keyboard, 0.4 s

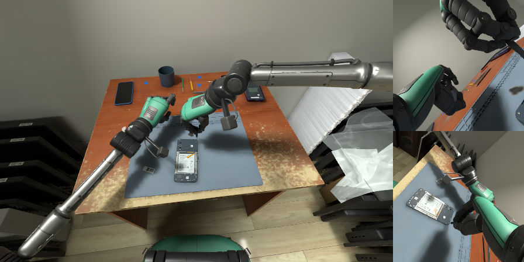R 0 409 311, 8 99 9, -99 7 10, 0, tips 13 38 125, 21 48 122, 4 54 123, -9 33 67, -19 34 62. L -93 434 434, 26 63 73, -38 76 -52, 10, tips 17 -29 107, 18 -65 108, 6 -43 74, -10 -40 66, -21 -40 60. Base. Head 0 44. Camera 1258, 0 80 60, 100 0 0

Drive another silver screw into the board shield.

R> d4 w2 q43 L> x1
